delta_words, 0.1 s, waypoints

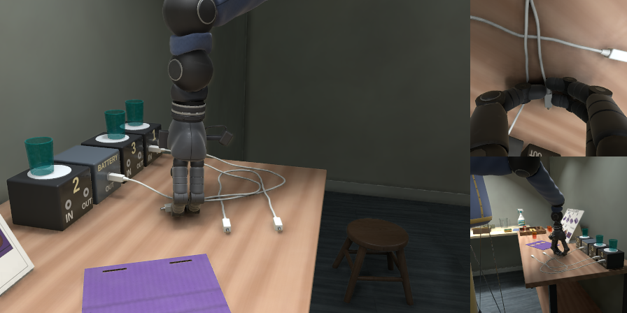R -92 363 773, -7 100 -1, 25 1 -97, 2, tips 0 -15 158, 15 4 159, -15 15 159. Camera 365, 1 31 95, 100 -2 0

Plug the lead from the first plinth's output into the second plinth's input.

R left 11 up 47 near 8 tipaway 0 close 2t500516490i500489493m500486493
